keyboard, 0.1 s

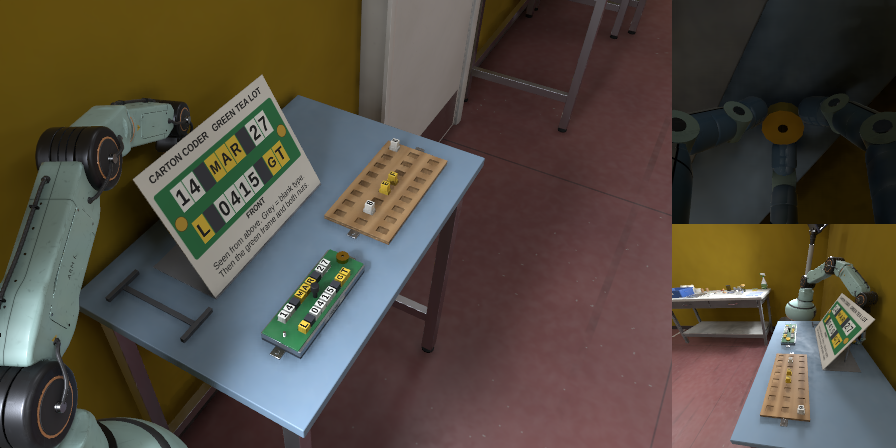R -349 1031 1089, 1 100 -1, -86 2 51, 25, tips 0 -21 146, 17 10 147, -18 11 147. Base. Camera 1049, 0 71 71, 100 0 0

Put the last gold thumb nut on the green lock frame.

> x16 thumb 0 -2 -1 index 1 1 -2 middle -1 0 -1
